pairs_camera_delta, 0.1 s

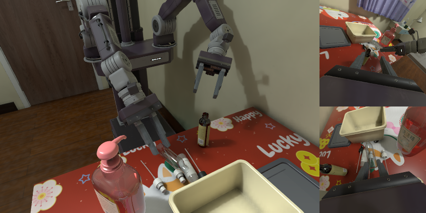R 1 115 548, 47 88 0, -79 43 -43, 30. L 149 -50 623, -33 84 -43, -94 -29 16, 54. Camera 1147, -6 -83 -55

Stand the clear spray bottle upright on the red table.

R: position x=-3 y=-21 z=+2 rotation rx=-1.0 ry=-3.2 rz=-6.7 grip=-5 | L: position x=-15 y=-1 z=-11 rotation rx=+4.2 ry=-6.5 rz=+6.4
